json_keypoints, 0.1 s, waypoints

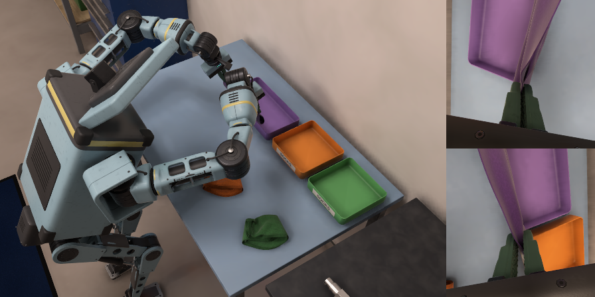R 635 -111 973, 38 0 -92, 92 0 38, 10. L 635 117 970, 37 0 -93, -93 -1 -37, 3. Base. Camera -43 -1111 2167, 31 58 -76, 87 -50 -3
{"right": {"points": [589.0, -111.7, 1084.3, 621.5, -111.3, 967.8, 648.8, -111.2, 979.2]}, "left": {"points": [590.2, 116.7, 1081.2, 624.2, 117.0, 965.5, 645.9, 117.2, 974.2]}, "base": [0.0, 0.0, 0.000]}

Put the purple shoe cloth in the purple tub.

{"right": {"points": [669.1, -111.1, 1078.6, 702.6, -111.0, 962.6, 726.7, -111.1, 972.5]}, "left": {"points": [670.1, 117.6, 1076.2, 705.4, 118.4, 961.1, 723.9, 118.6, 968.5]}, "base": [0.1, -0.2, 0.001]}
